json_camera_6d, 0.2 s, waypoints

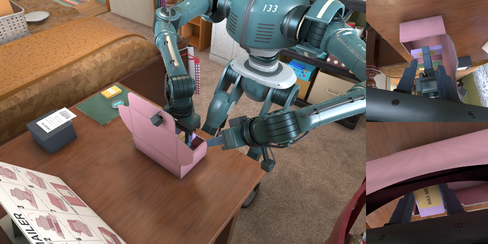R -6 56 856, 0 72 70, -76 -45 46, 45. L 92 52 729, -54 20 82, -81 15 -57, 33. Base. Camera 724, 0 -73 -68
{"right": {"position": [-0.006, 0.056, 0.856], "rotation": [-0.645, 0.530, -0.550, -0.764, -0.451, 0.462], "gripper": 0.045}, "left": {"position": [0.092, 0.052, 0.729], "rotation": [0.241, 0.967, -0.078, -0.806, 0.155, -0.571], "gripper": 0.033}, "base": [0.000, 0.000, 0.000]}

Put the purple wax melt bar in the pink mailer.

{"right": {"position": [-0.007, 0.104, 0.898], "rotation": [-0.649, 0.529, -0.546, -0.761, -0.455, 0.463], "gripper": 0.042}, "left": {"position": [0.092, 0.052, 0.729], "rotation": [0.235, 0.968, -0.087, -0.810, 0.146, -0.567], "gripper": 0.033}, "base": [0.000, 0.000, 0.000]}
